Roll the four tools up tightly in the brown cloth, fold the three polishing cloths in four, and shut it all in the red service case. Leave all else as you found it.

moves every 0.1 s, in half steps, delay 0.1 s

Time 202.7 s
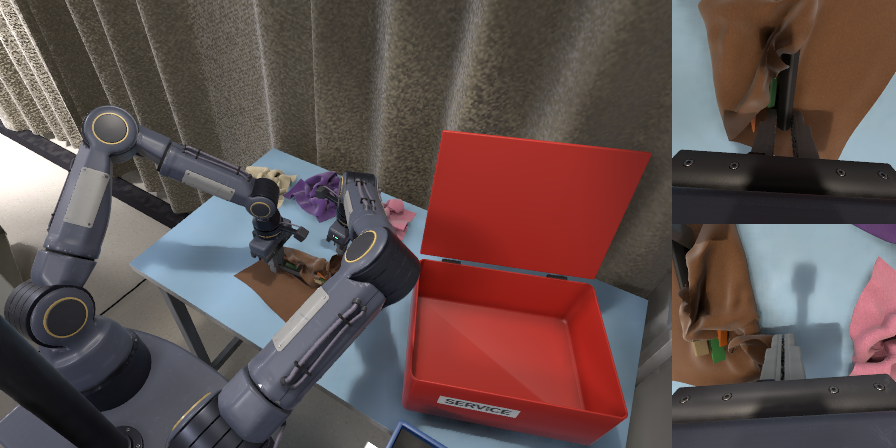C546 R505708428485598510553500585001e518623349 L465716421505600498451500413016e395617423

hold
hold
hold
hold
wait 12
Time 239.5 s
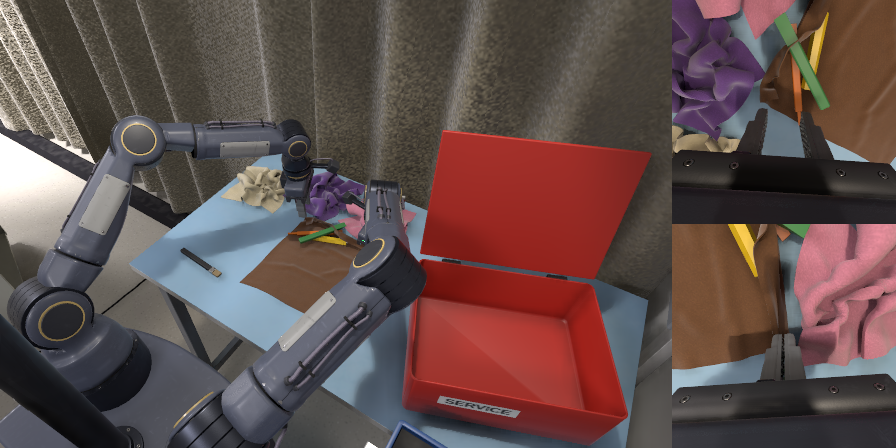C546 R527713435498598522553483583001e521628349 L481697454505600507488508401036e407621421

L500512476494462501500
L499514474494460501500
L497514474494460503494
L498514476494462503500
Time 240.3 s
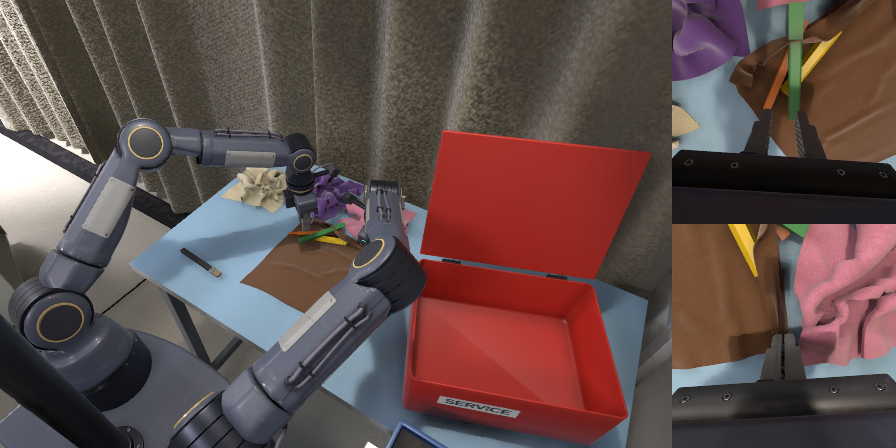C546 R527713435498598522553483583001e521628349 L482703445500600501539501408026e411621418

L498520486498490500500
L498514490
L499508492
L497504496
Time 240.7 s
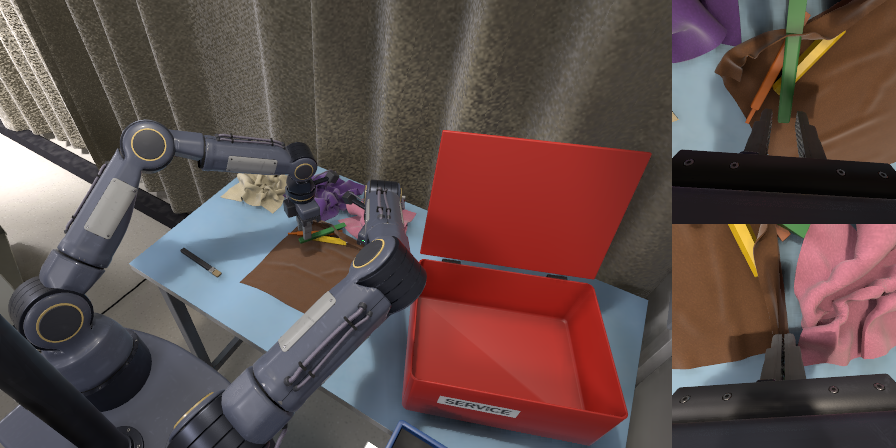C546 R527713435498598522553483583001e521628349 L482707442500600499545500411026e412621418

L498500498
hold
hold
L498504498
L498510498
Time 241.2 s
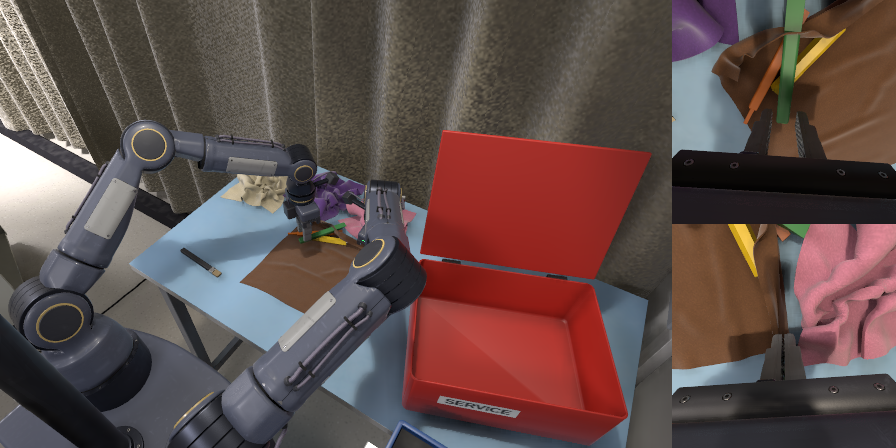C546 R527713435498598522553483583001e521628349 L482708442500600499545500411026e412621418

L496518499
L496522501502500500500
L496522499
L498516498
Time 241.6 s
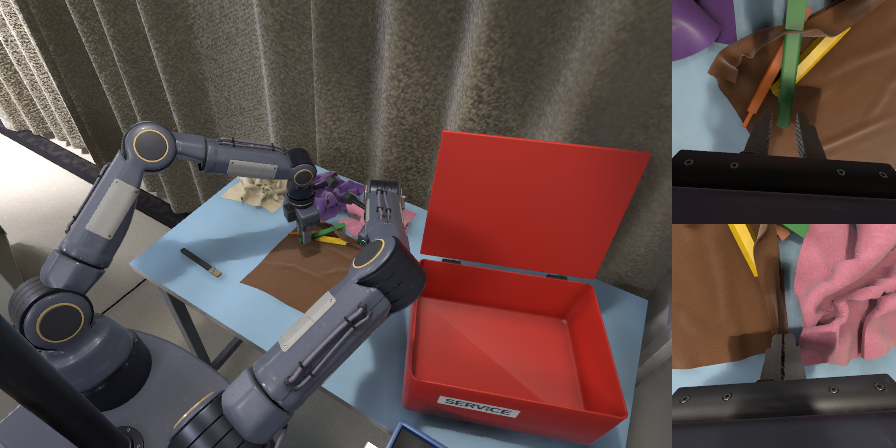C546 R527713435498598522553483583001e521628349 L481711442500600500545500411026e412622419

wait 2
L498498498
hold
L498498498500500500493
hold
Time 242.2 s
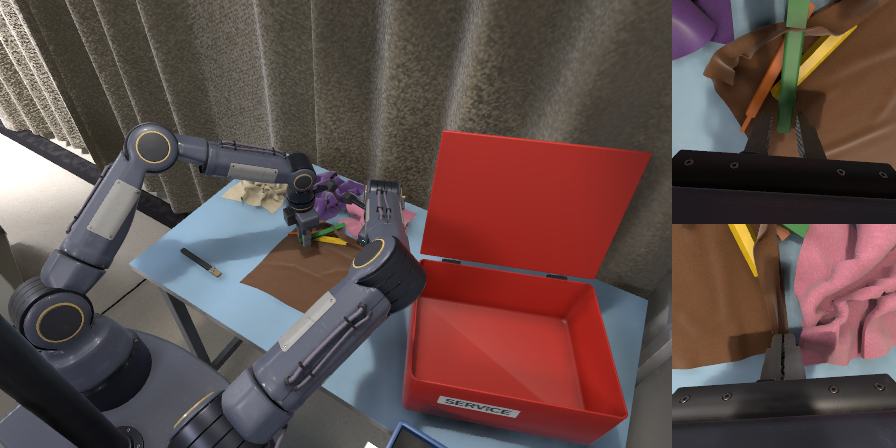C546 R527713435498598522553483583001e521628349 L481713442500600500545500411026e412623419

hold
hold
L500498498500500500493
hold
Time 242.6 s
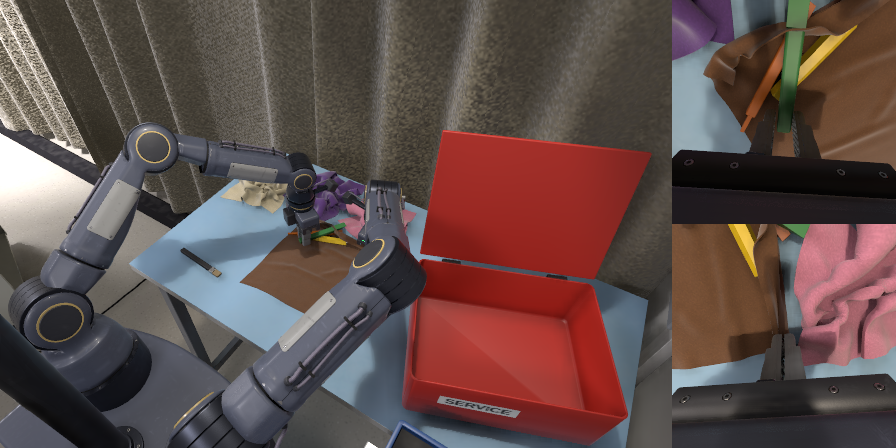C546 R527713435498598522553483583001e521628349 L481713442500600500545500411015e413623419

L498500498500500500494
hold
L498498498500500500494
hold
hold
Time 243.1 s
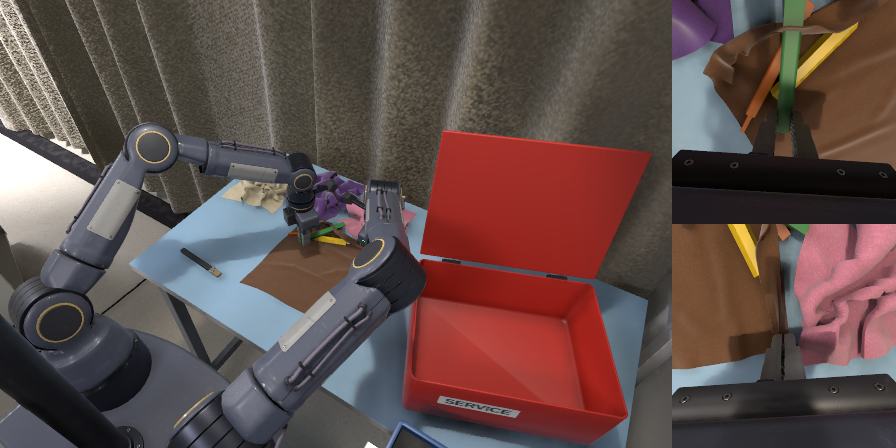C546 R527713435498598522553483583001e521628349 L481713442500600500545500411015e413623419

hold
hold
L498494498500498500500
L498488498
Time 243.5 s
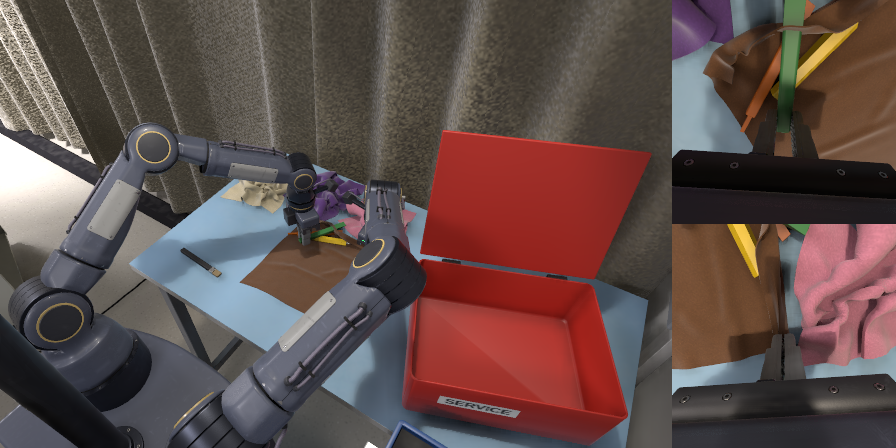C546 R527713435498598522553483583001e521628349 L481713442500600500545500411015e413623419

L498486498500496498500
L497486496500494498500
L495488497500494500500
L496486499502494500500
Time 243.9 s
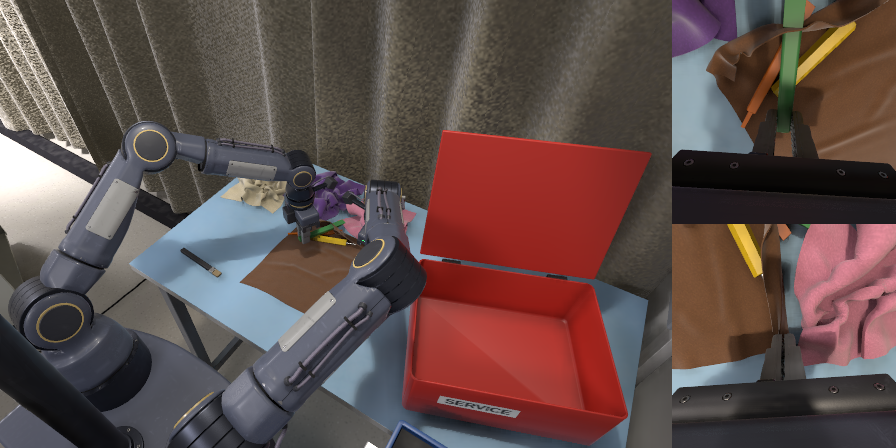C546 R527713435498598522553483583001e521628349 L481711442500600500548500412015e412621419

L496486499502494500500
L494486499500494500500
L492490499500494500500
L490490500500492500500e491500506
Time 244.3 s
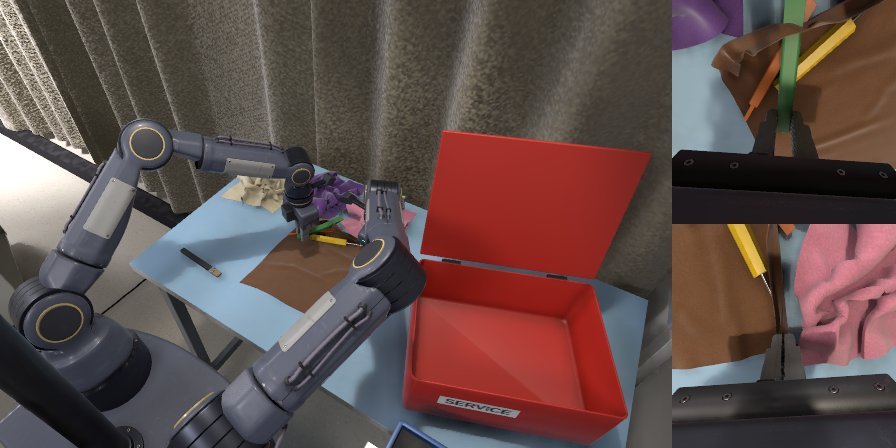C546 R527713435498598522553483583001e521628349 L480709442500600500551500414015e411620418

L488490500500492500500
L488488500500492500500
L490490500500492500500
L490490500500492500500
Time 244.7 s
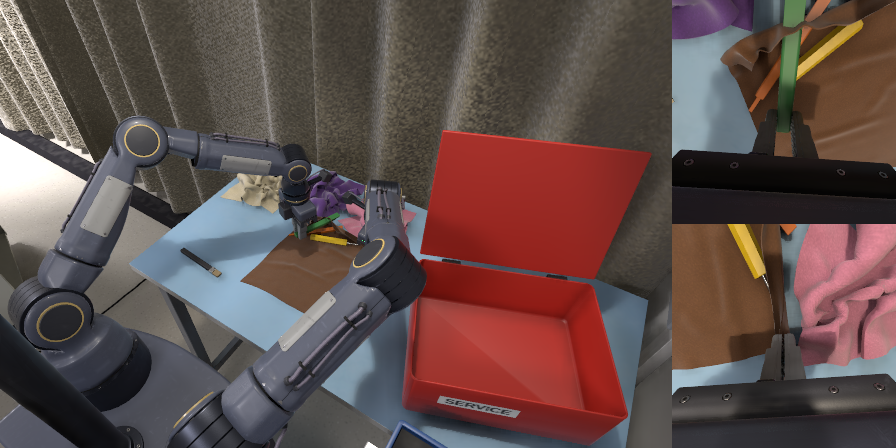C546 R527713435498598522553483583001e521628349 L478706442500600500556500417015e409618418

L488492500500492500500
L488492502500492500500
L488492500500492500500
L488492500500492500500
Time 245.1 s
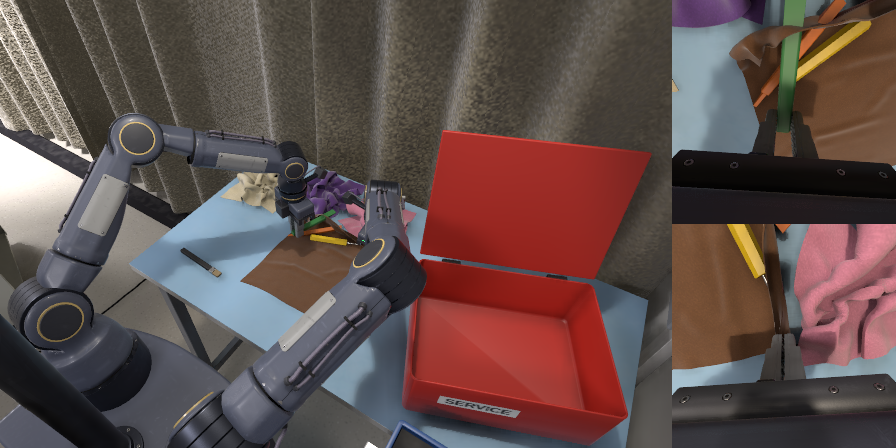C546 R527713435498598522553483583001e521628349 L476705442500600500561500420015e407617418

L488492502500492500500
L488494502500494500500
L488494502500494500500
L486494502502494498500
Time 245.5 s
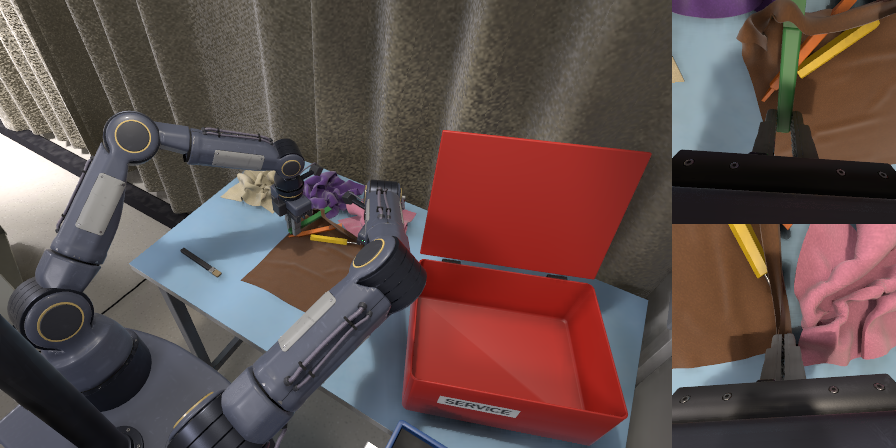C546 R527713435498598522553483583001e521628349 L474704443500600500564500423015e405616418

L486494502502494498500
L486494502500494500500
L488496502
L489496504500496500500
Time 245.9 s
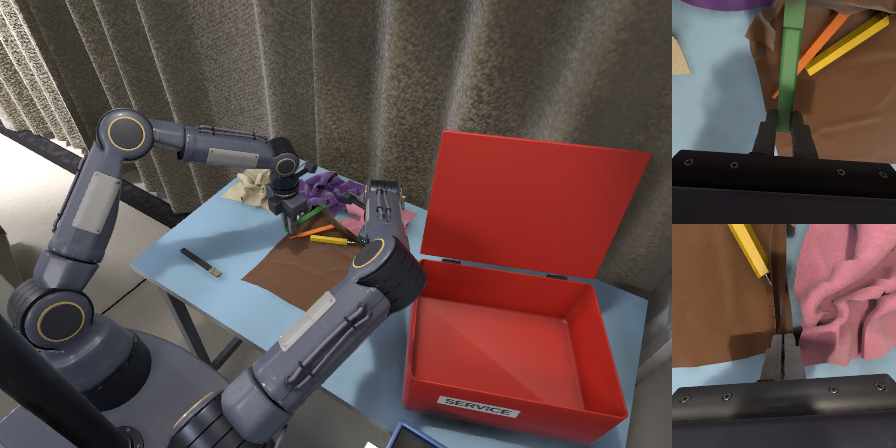C546 R527713435498598522553483583001e521628349 L472703443500600500567500426015e403614418

L489496504502494500500
L486494502
L486496502500496500500
L487496504500494500500
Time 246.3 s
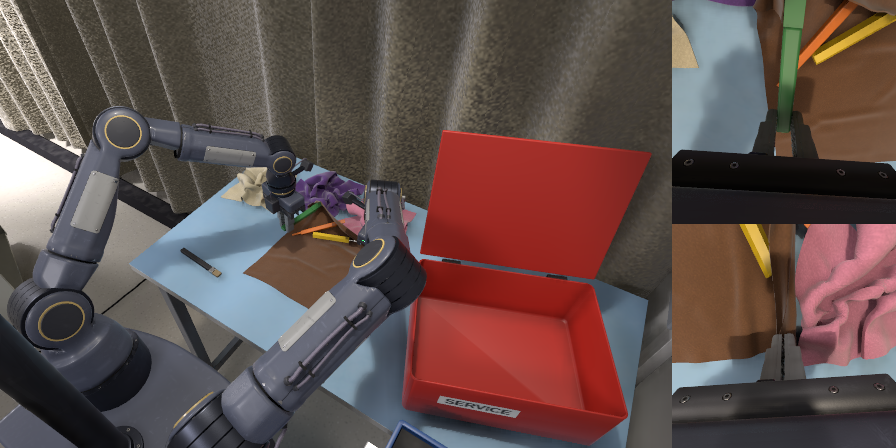C546 R527713435498598522553483583001e521628349 L470703444500600501569500428015e402613418

L489496504
L490496502500496500500
hold
hold
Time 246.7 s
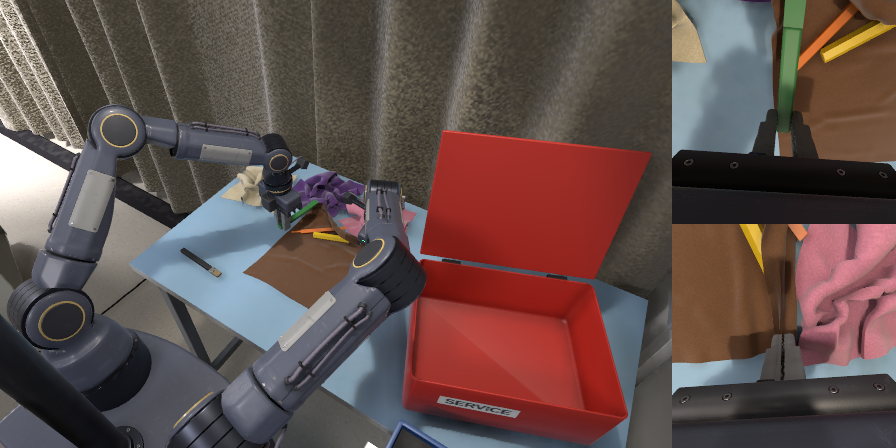C546 R527713435498598522553483583001e521628349 L468702445500600500572500430015e401613418

hold
hold
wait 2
L500498498500504500500
L504498497500510500500
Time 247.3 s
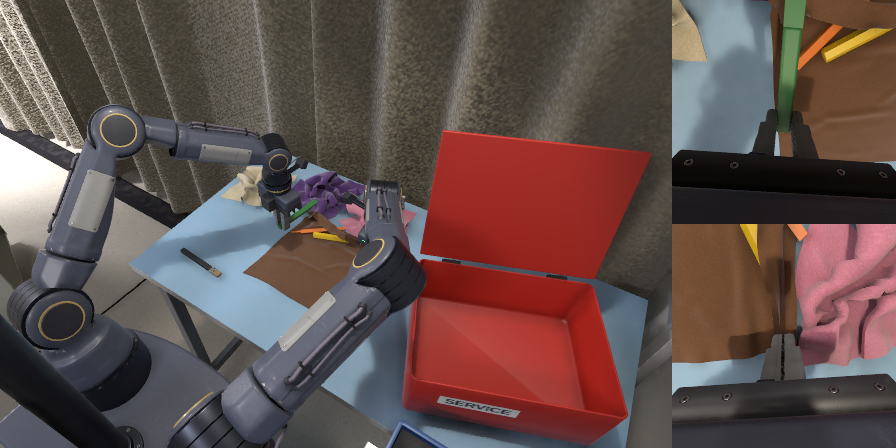C546 R527713435498598522553483583001e521628349 L468702445500600500571500430015e401613418

L506496497500518500500
L510496498500524500500
L512496498500530498500
L513498496500536500500
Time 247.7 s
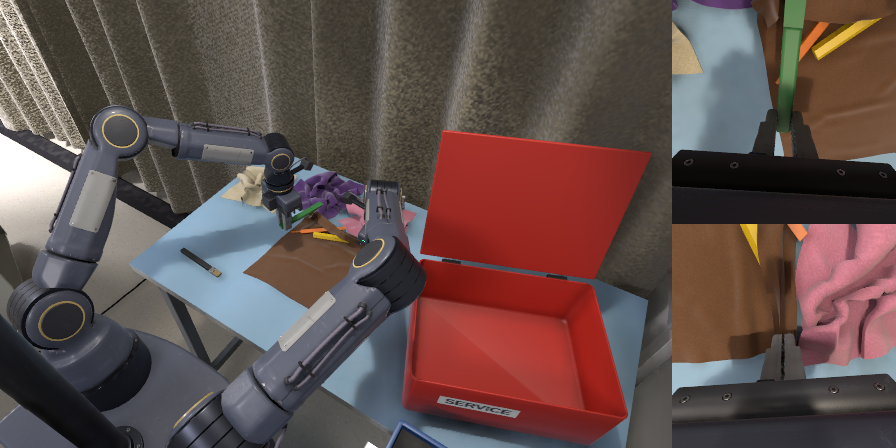C546 R527713435498598522553483583001e521628349 L469702445500600500561500421015e401613418

L513496496502538500500
L515496495502538500500
L516494497500538500500
L515496495500540500500
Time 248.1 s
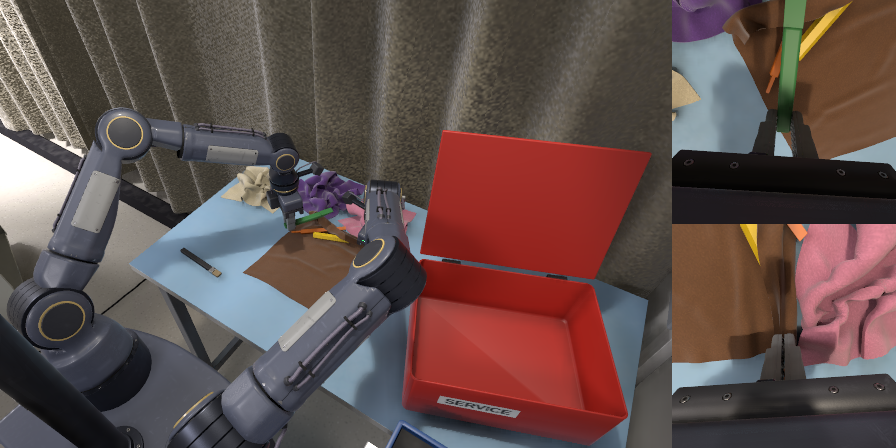C546 R527713435498598522553483583001e521628349 L473701444500600500535500406015e403616419

L513498496500540500500
L515498495500538500500
L516500497500538500500
L516502497500538500500
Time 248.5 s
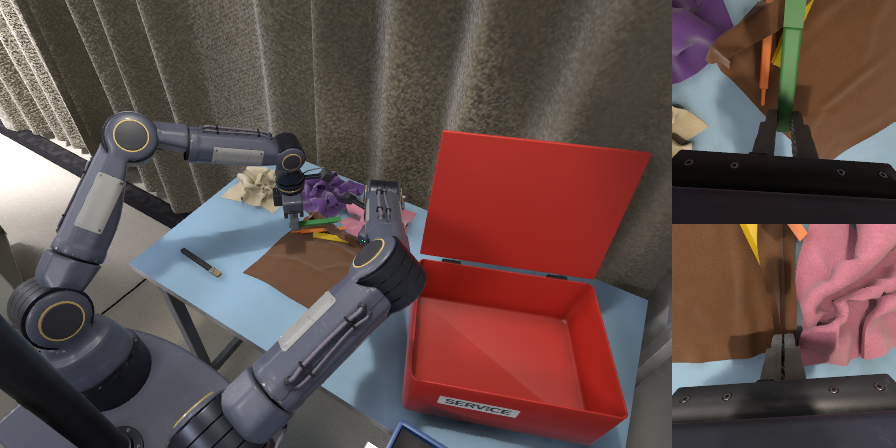C546 R527713435498598522553483583001e521628349 L476701444500600500508500400015e405618420

L513506496500538500500e512524510
L516510497502538502500
L514512498502538502500
L516512497500540502500
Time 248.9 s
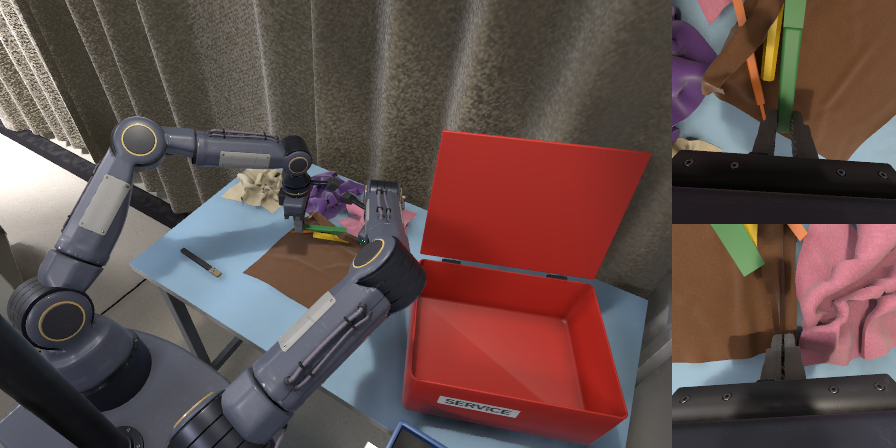C546 R527713435498598522553483583001e521628349 L480703444499600501480500402015e408622421

L514512498500538502500
L516512497502538502500
L514512498502536500500
L514514498500532500500
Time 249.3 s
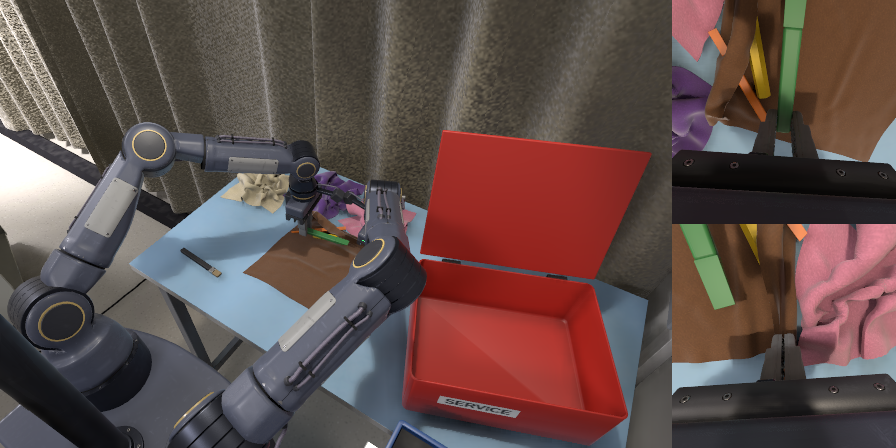C546 R527713435498598522553483583001e521628349 L483706443498600502454501411015e411626421

L510518498500524502500
L508522497500518502500
L504522497500512500500
L500520498
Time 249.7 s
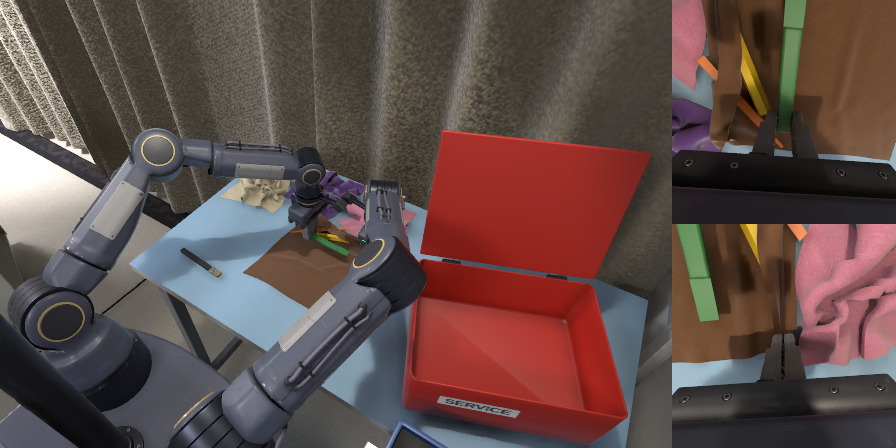C546 R527713435498598522553483583001e521628349 L485711443497600502442500418015e414629422

L498514500
L498510498
hold
hold
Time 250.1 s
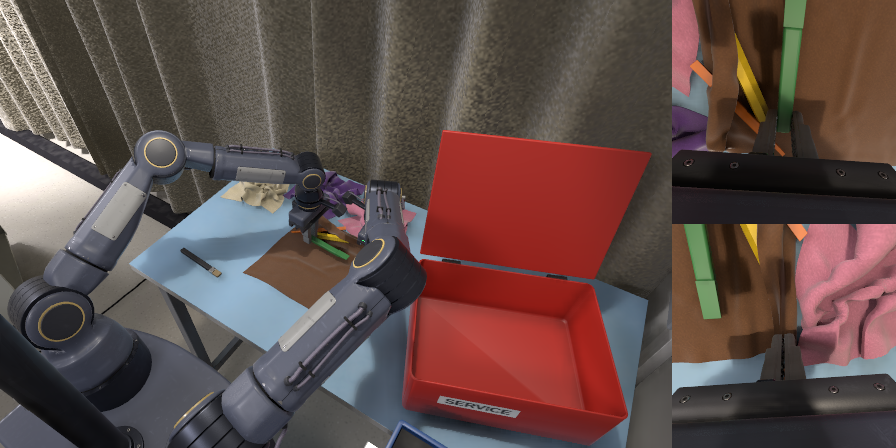C546 R527713435498598522553483583001e521628349 L485713443498600502442500419015e414630422

hold
L497500496
L495504493
L493508493
L493510493
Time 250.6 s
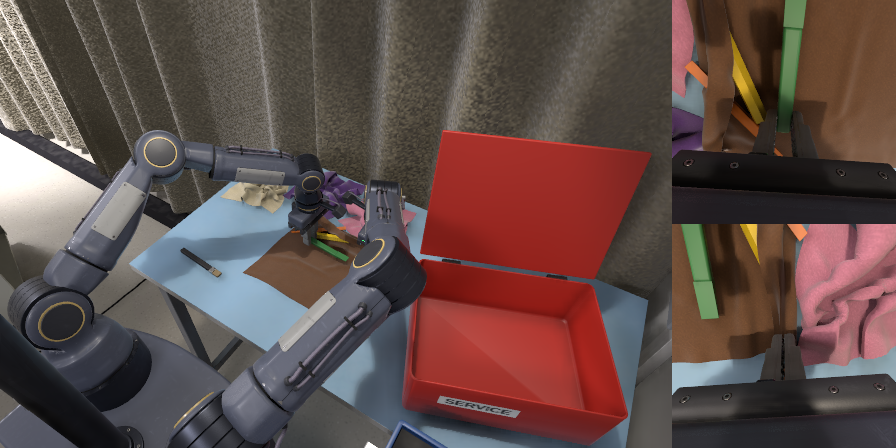C546 R527713435498598522553483583001e521628349 L485714442497600502442500419015e414630422

L495510495
L497508496502500502500
hold
L500500498500500500500
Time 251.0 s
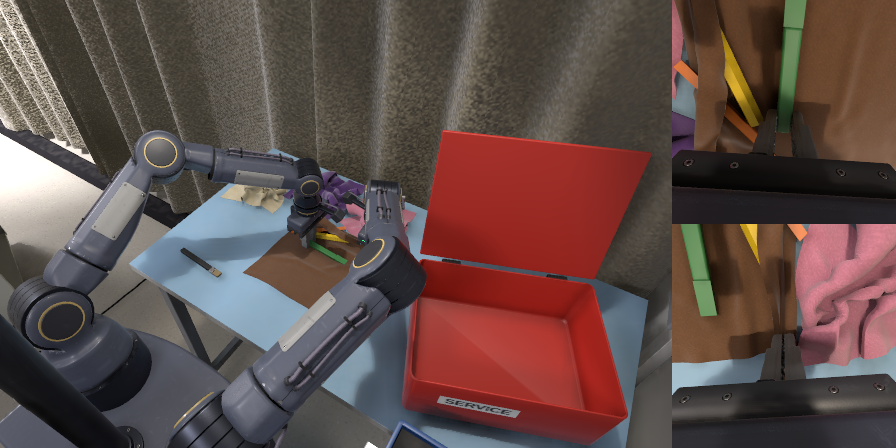C546 R527713435498598522553483583001e521628349 L484716442497600503442500419015e414630422

hold
hold
L498498498500500500510
L498498498500500500508
hold
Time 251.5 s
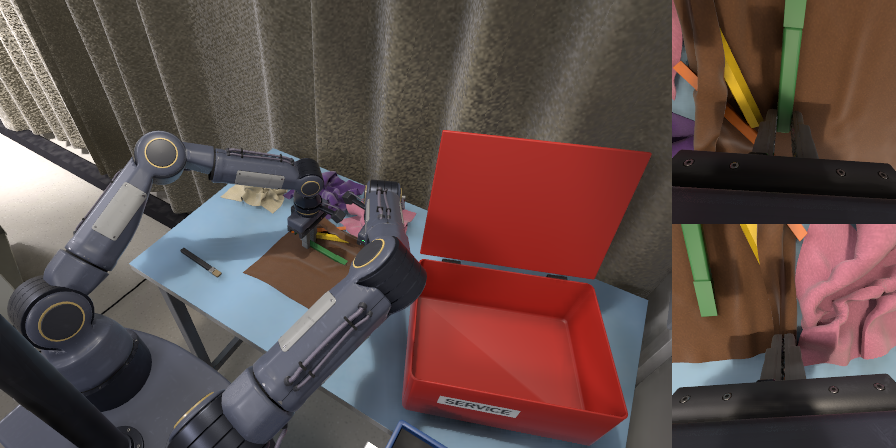C546 R527713435498598522553483583001e521628349 L484716442497600502442500419015e414631422

hold
hold
hold
hold
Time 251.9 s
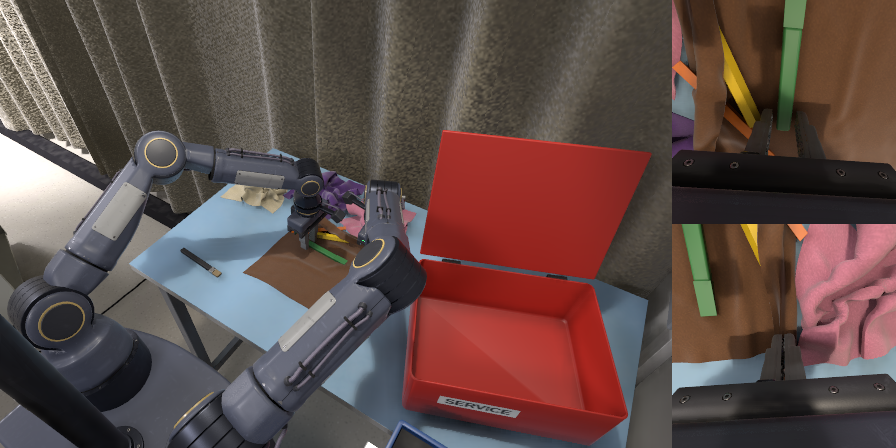C546 R527713435498598522553483583001e521628349 L484716442497600502442500419025e414631422

hold
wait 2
L500494498
L498488498
L498480500500498500500
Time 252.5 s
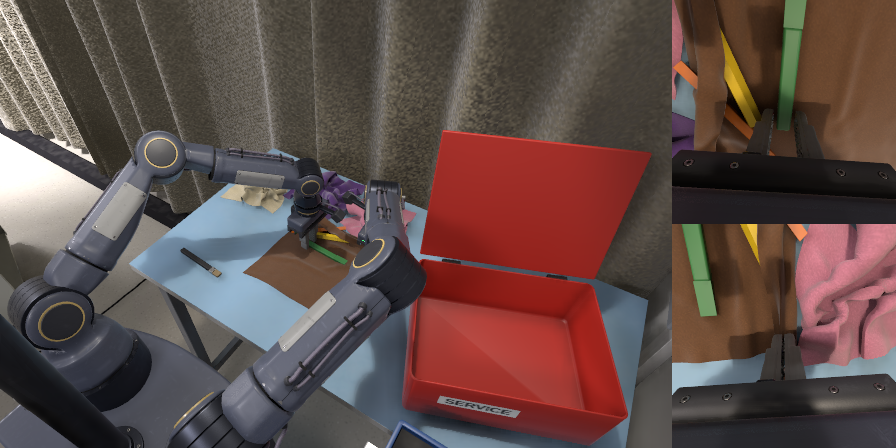C546 R527713435498598522553483583001e521628349 L484715442497600502442500419023e414630422

L496474503500494498500
L495472507500486498500
L493476509500478498500
L494486513500470498500
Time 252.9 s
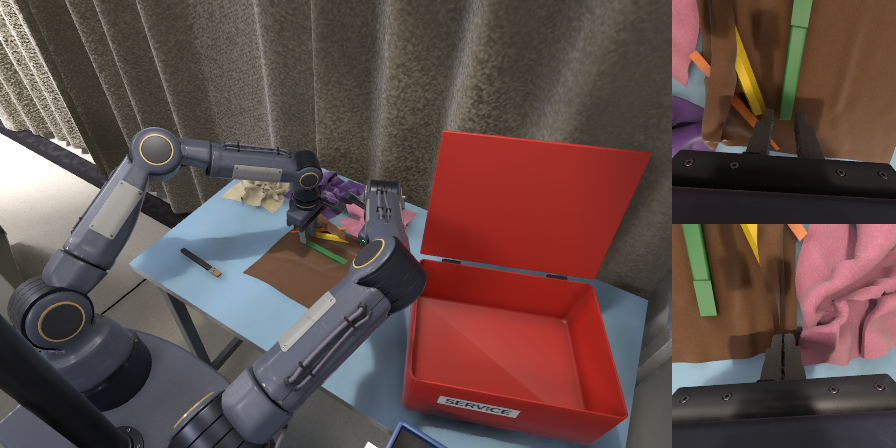C546 R527713435498598522553483583001e521628349 L484710443498600502450500414023e413628422

L495492517500464498500e497506505
L493494519500462498500
L493496519500460498500
L493496517500460498500
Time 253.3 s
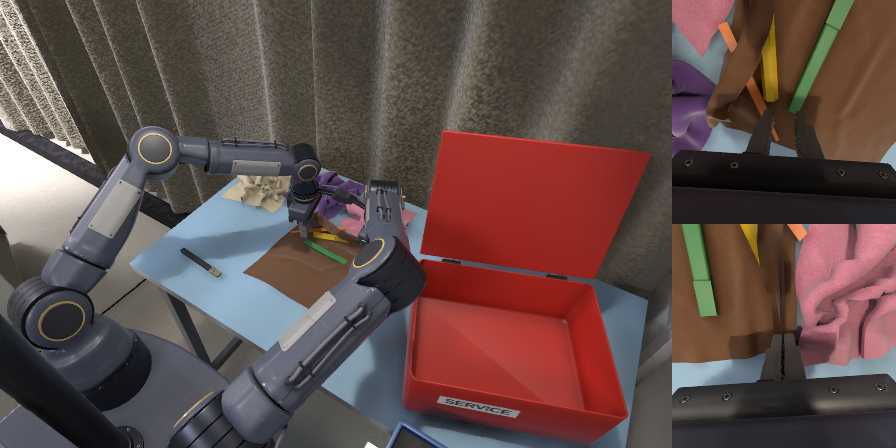C546 R527713435498598522553483583001e521628349 L483709447499600501474500403023e412628422

L493496517500460498500
L493496517500464498500
L495498515500468498500
L496498511500478498500
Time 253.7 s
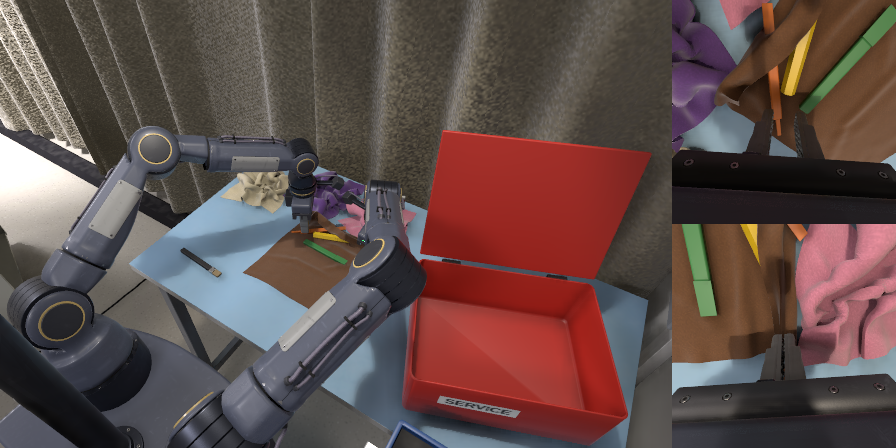C546 R527713435498598522553483583001e521628349 L482709451500600500500500400023e412628422

L497498507500486500500
L496498501500494500500
hold
L498498498
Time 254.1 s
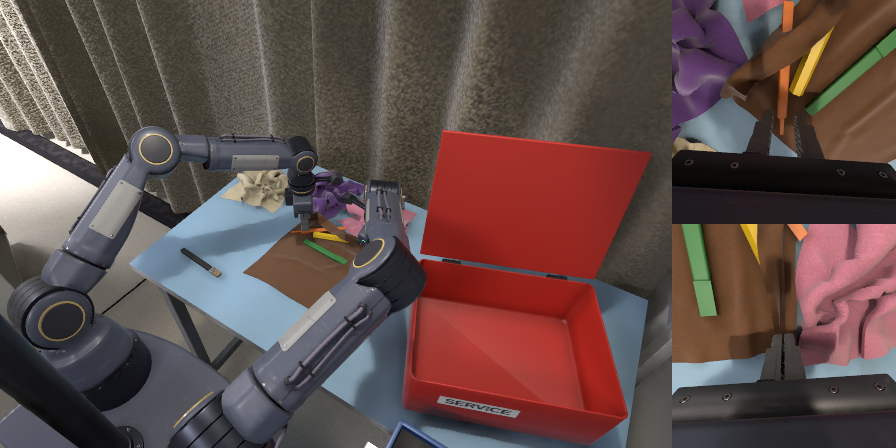C546 R527713435498598522553483583001e521628349 L481709452500600500507500400023e411628422

hold
L500500498
L498504498500498500500
L496510501
L494518503500498500500
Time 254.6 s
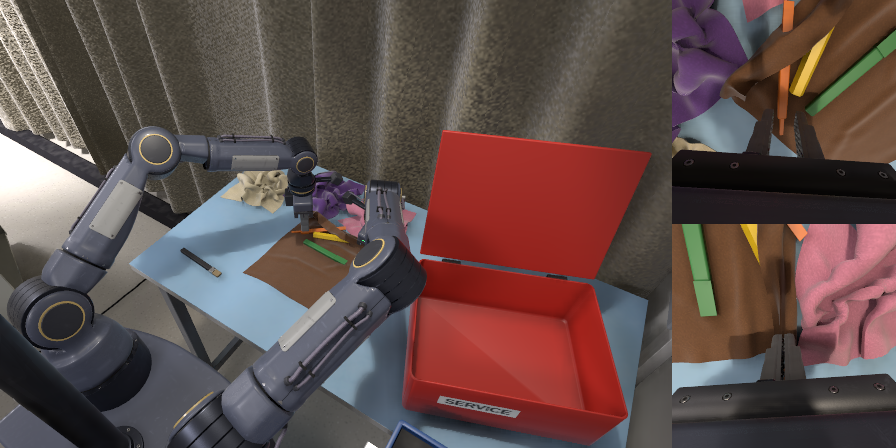C546 R527713435498598522553483583001e521628349 L481710452500600500507500400023e412628423

L494524503500498500500
L496524503
L496520501
L498514498
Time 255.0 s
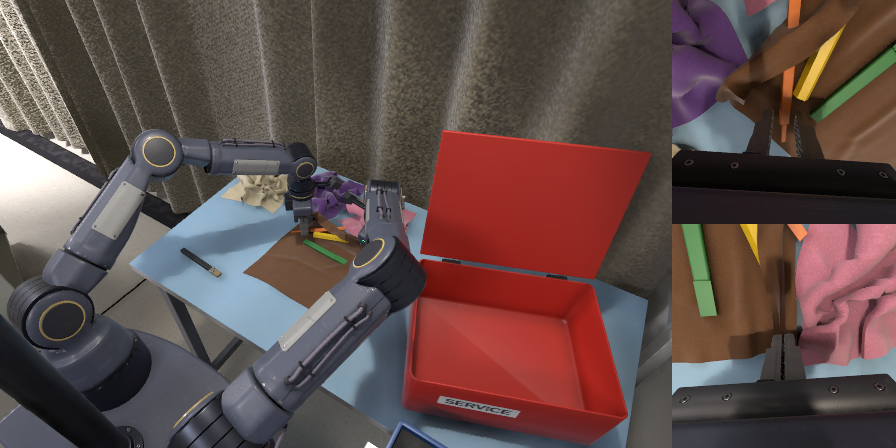C546 R527713435498598522553483583001e521628349 L481715453500600500508500400023e412630423

L498510498
hold
hold
hold
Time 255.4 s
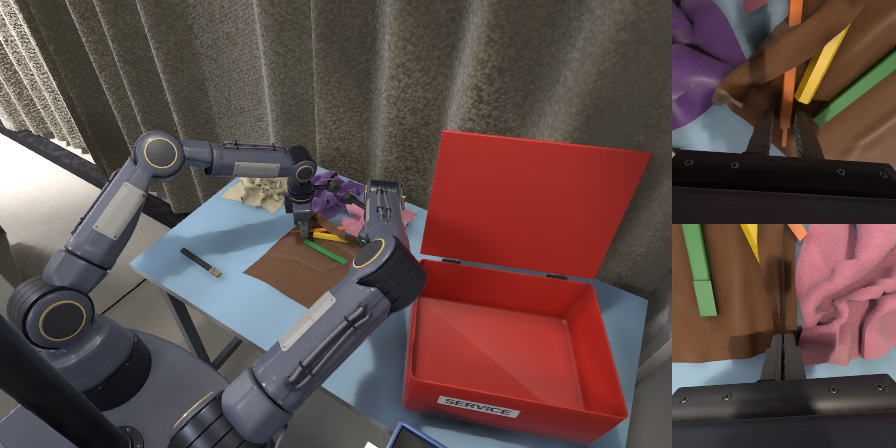C546 R527713435498598522553483583001e521628349 L481716453500600500508500400023e412631424

L500498498500500500493
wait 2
L498500498502500500493
hold
L498498498500500500496
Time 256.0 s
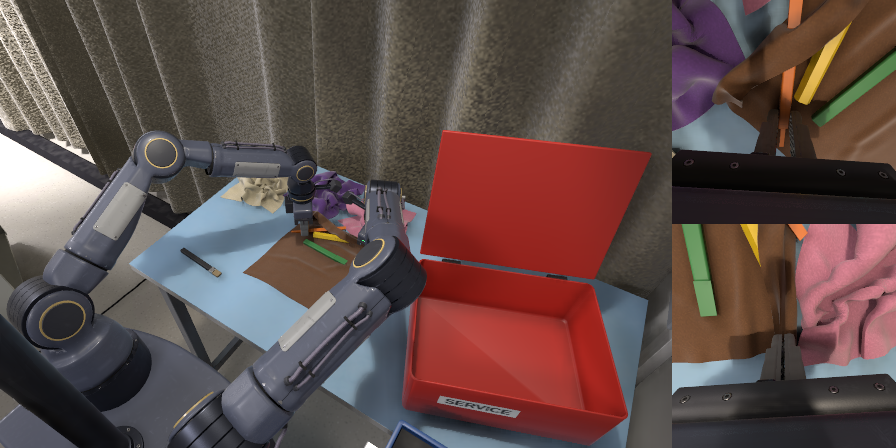C546 R527713435498598522553483583001e521628349 L481716453500600501508501400012e412631424

hold
L498498498500500500496
hold
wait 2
L500494498500498498500
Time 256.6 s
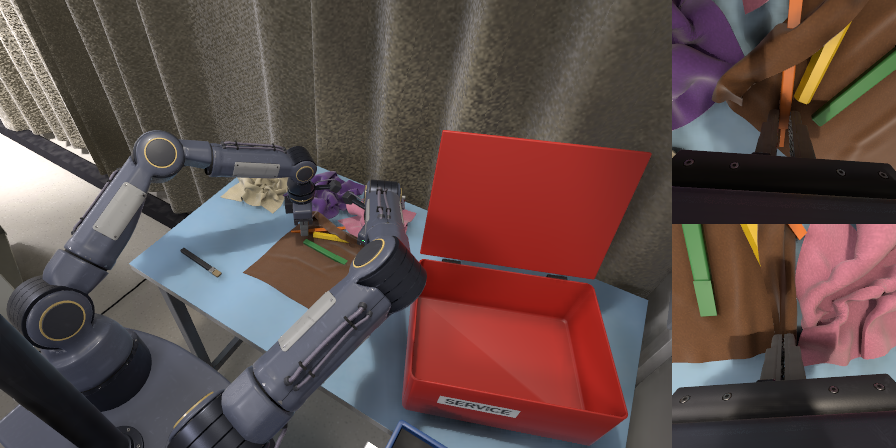C546 R527713435498598522553483583001e521628349 L481716453500600500508500400011e412631424

L497490496500496498500
L497488494500496500500
L497488494500496500500
L499486494500496500500
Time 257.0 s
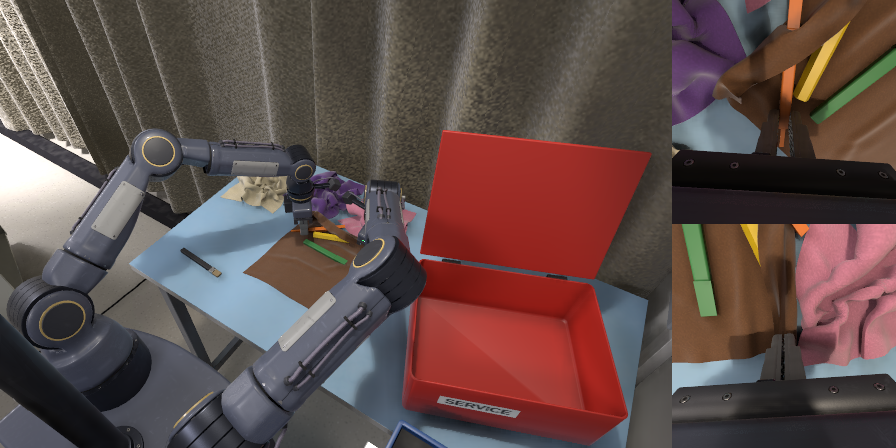C546 R527713435498598522553483583001e521628349 L480714452500600500511500401011e412629423

L497486496500496500500
L497486494500496500500
L497488494500494500500
L497488494500494500500
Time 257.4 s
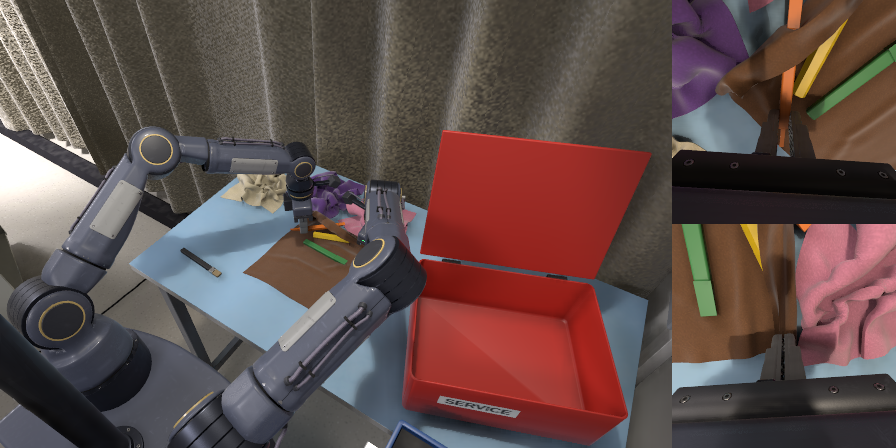C546 R527713435498598522553483583001e521628349 L480712451500600500514500401011e411628423

L497486494500494500500
L495486495500494500500
L495488495500494500500
L495488493500492500500
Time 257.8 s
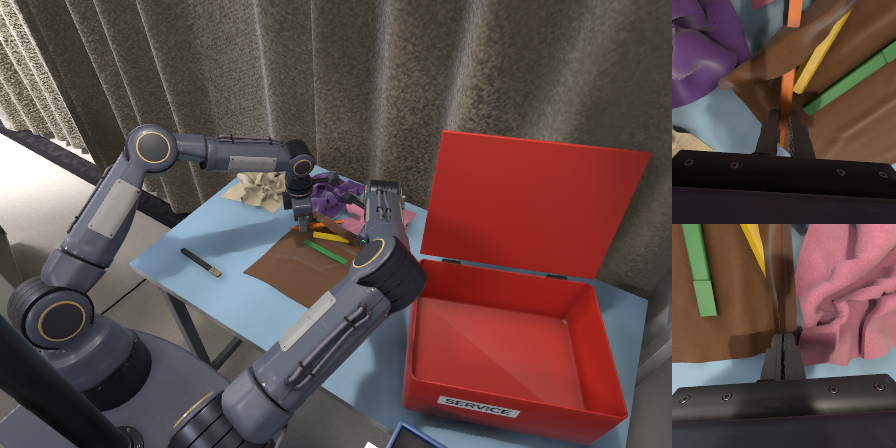C546 R527713435498598522553483583001e521628349 L480710450500600500518500402011e411626422

L495488493500490500500
L495488493500490500500e492498501
L495490493500488498500
L494490491500488498500
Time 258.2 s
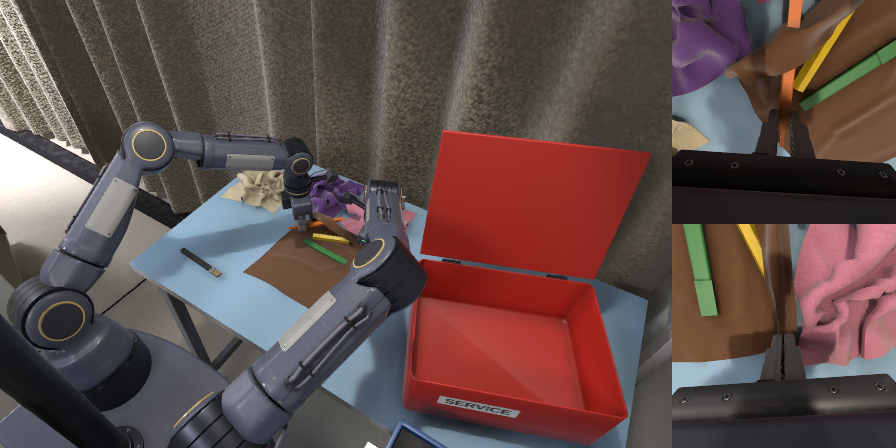C546 R527713435498598522553483583001e521628349 L479708449500600500526500403011e409624422

L492490491500488500500
L492490491500488500500
L493490493500488500500
L493488493500488500500
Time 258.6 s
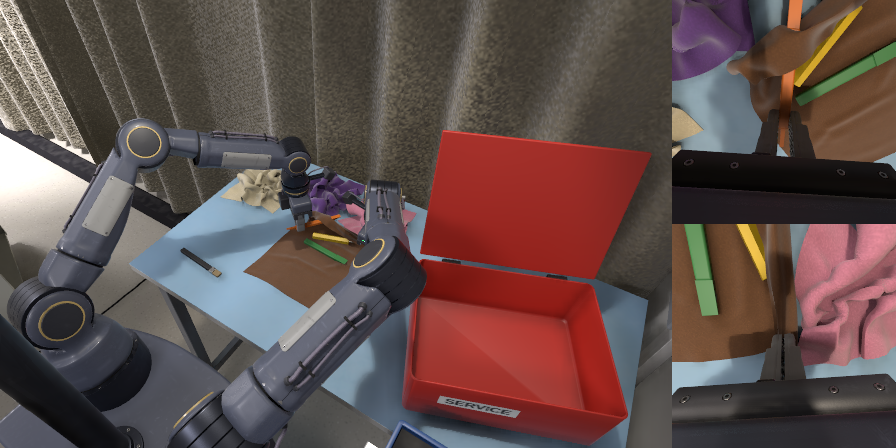C546 R527713435498598522553483583001e521628349 L478706448501600500534500406011e408622421

L494490491500488500500
L494490491500486500500
L493490493500486500500
L493490493500486500500
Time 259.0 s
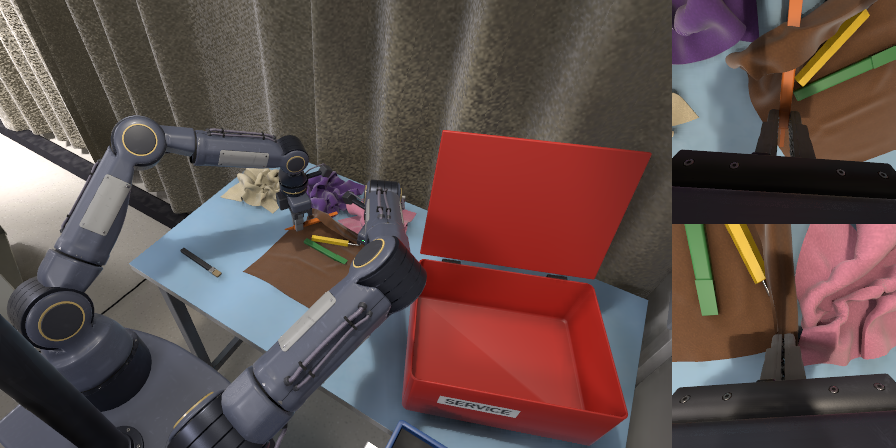C546 R527713435498598522553483583001e521628349 L477704446500600500543500409011e407620420

L490490492500486500500
L490490492500486500500
L491490493500486500500
L491492495500486500500
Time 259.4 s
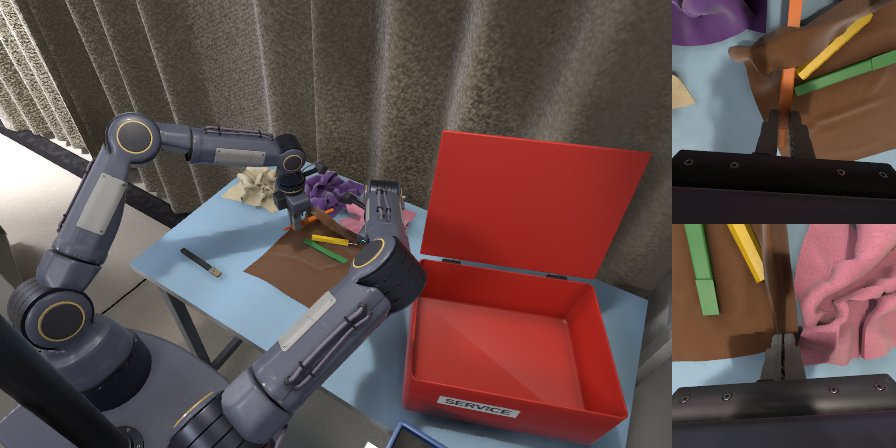C546 R527713435498598522553483583001e521628349 L475702445500600500551500414011e406617419

L489492496500486500500
L487492496500484500500
L487492496500484500500
L487494496500484500500
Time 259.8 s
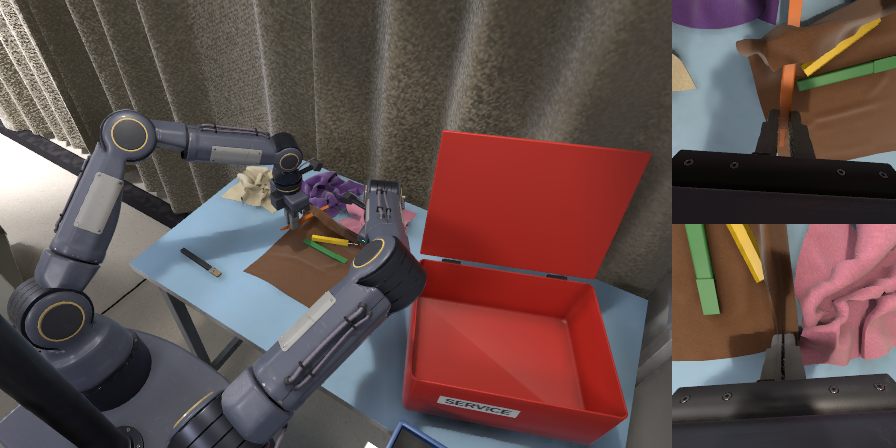C546 R527713435498598522553483583001e521628349 L473701445500600500560500420011e404615418

L487494498500484500500
L487494498500484500500
L487494498500486500500
L489494498500488500500
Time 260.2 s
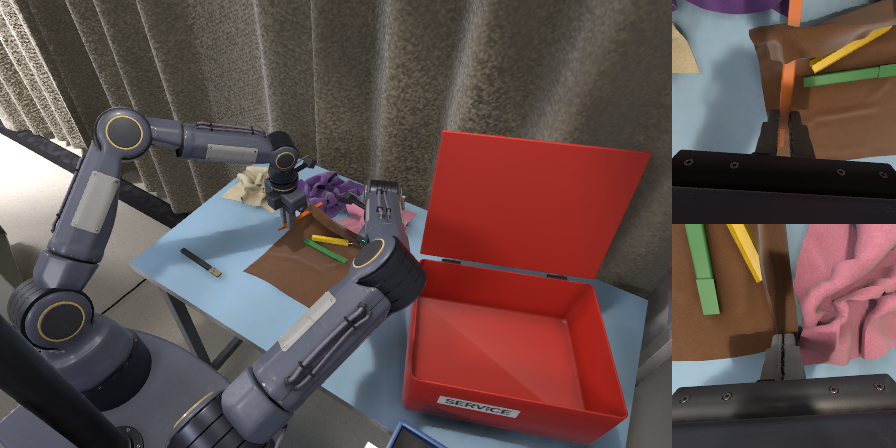C546 R527713435498598522553483583001e521628349 L471700444500600500569500427011e403613417

L491496497500490498500
hold
L498498498
hold
